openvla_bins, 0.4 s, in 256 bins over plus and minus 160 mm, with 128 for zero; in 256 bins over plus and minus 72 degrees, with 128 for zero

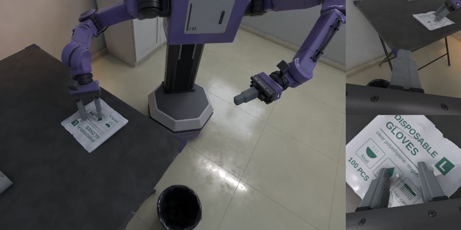R -301 1 702, 9 93 36, -96 18 -23, 45. L 213 -49 614, -91 42 -1, -33 -71 62, 0. Camera 1342, 9 -57 -82

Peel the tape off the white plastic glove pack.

174 129 132 127 133 135 123 60 127 152 137 121 112 0
